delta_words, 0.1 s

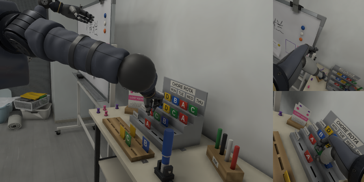R 90 345 935, 7 97 21, 45 -22 86, 18, tips 15 30 124, 24 63 125, 7 64 125, -10 40 65, -21 39 59. L -286 -71 1223, 83 49 -27, -38 15 -91, 96, tips 15 12 123, 21 -106 124, 4 -106 125, -13 -107 122, -28 -104 102. Base. Camera 468, 2 26 97, 100 -7 0

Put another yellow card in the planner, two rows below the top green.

R left 5 up 1 near 5 tipnear 2 ccw 12 tipleft 1 close 1t500500500i500501500m500500500r500500500l500500500 L right 0 B500500500
